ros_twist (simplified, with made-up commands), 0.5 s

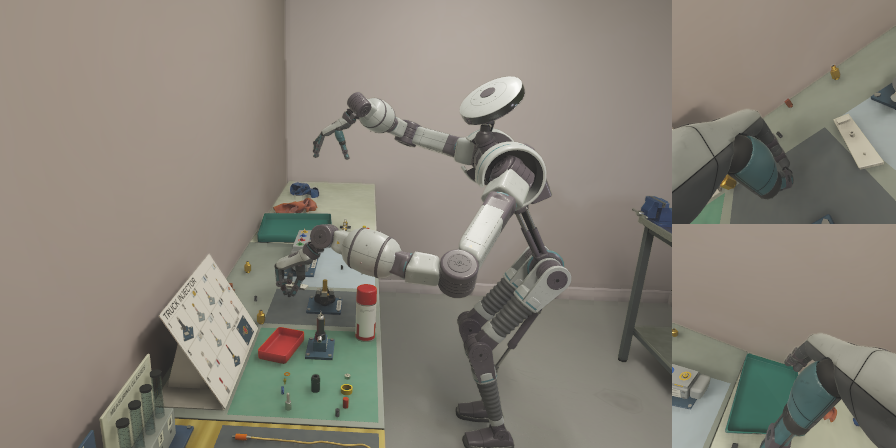R 744 -250 407, 0 0 -100, 97 -23 0, 119, tips 21 -14 152, 30 130 154, 6 130 155. L 843 403 45, 6 0 -100, -100 3 -6, 0, tips 21 -44 153, 25 -70 155, 9 -55 82. Base. Camera 589 2071 834, 5 -95 -31, -100 -6 2

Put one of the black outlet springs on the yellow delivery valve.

right_twist: {linear: {x: 0.000, y: 0.000, z: 0.000}, angular: {x: 0.00, y: 0.00, z: 0.00}}
right_gripper: {position: 0.119}
right_thumb: {thumb_x: 0.000, thumb_y: 0.000, thumb_z: 0.000}
right_index: {index_x: 0.000, index_y: 0.000, index_z: 0.000}
right_middle: {middle_x: 0.000, middle_y: 0.000, middle_z: 0.000}
left_twist: {linear: {x: 0.000, y: -0.179, z: 0.116}, angular: {x: 0.00, y: -0.01, z: -0.20}}
left_gripper: {position: 0.000}
left_thumb: {thumb_x: 0.000, thumb_y: 0.000, thumb_z: 0.000}
left_index: {index_x: 0.000, index_y: 0.000, index_z: 0.000}
left_middle: {middle_x: 0.000, middle_y: 0.000, middle_z: 0.000}
cmd_vel: {linear: {x: 0.000, y: 0.000}, angular: {z: 0.000}}
